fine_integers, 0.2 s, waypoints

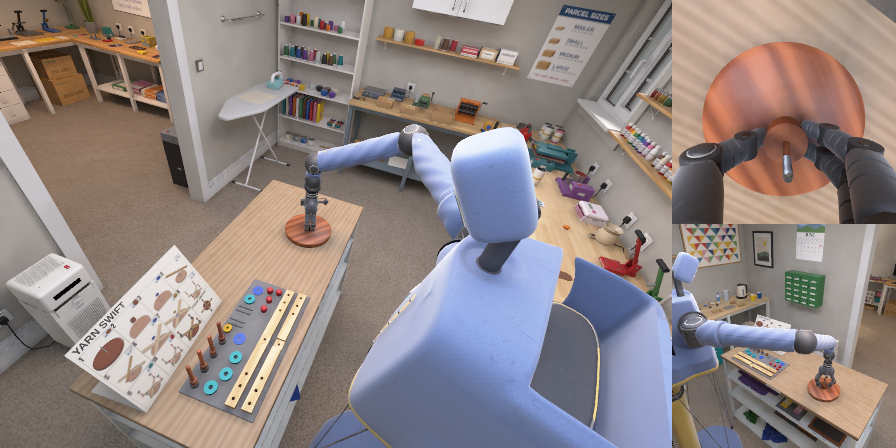R 822 -463 54, -1 2 -100, -70 71 2, 40, tips 0 -32 176, 15 30 178, -15 31 178. Base. Camera 89 475 1093, 40 -65 -65, -78 -61 13
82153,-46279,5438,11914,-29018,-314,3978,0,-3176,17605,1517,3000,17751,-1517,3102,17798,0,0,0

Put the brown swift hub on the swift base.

82151,-46201,5332,11919,-29009,-328,2514,0,-2717,17498,1517,2604,17701,-1517,2606,17698,-1,1,0
